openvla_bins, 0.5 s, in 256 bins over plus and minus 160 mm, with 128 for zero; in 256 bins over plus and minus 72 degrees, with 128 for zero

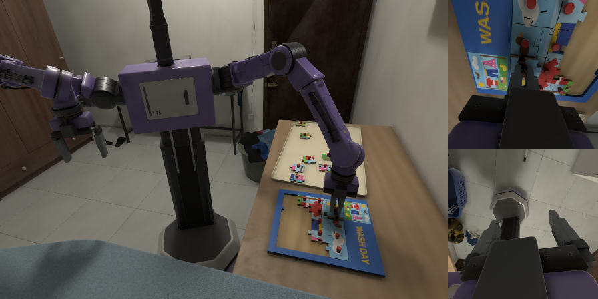R -410 15 736, 7 86 50, -99 13 -9, 94. L 369 193 824, 7 86 50, -93 -12 34, 11. Base. Camera 649, -7 -86 -50

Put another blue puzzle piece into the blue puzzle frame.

128 128 128 128 128 128 255 129 130 129 128 128 128 0 128 128 128
